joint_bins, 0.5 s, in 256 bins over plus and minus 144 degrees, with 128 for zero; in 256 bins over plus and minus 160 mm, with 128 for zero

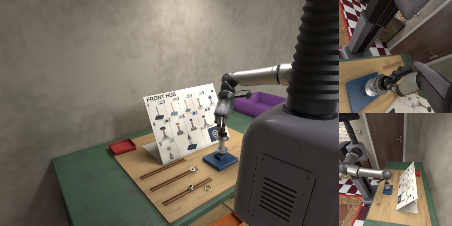R joints 138 74 27 84 -41 -87 -110, 398 -357 170, 1 -1 -100, -28 96 -1, 8, tips 11 28 104, 20 51 106, 5 47 104, -8 36 47. Torso joints 843. Base. Camera -14 343 549, 67 -65 -37, -70 -72 -1

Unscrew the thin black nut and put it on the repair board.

123 116 130 130 115 118 91 0 128 128 128 128 128 128 128 128 128 128 128 128 128 128 128 128
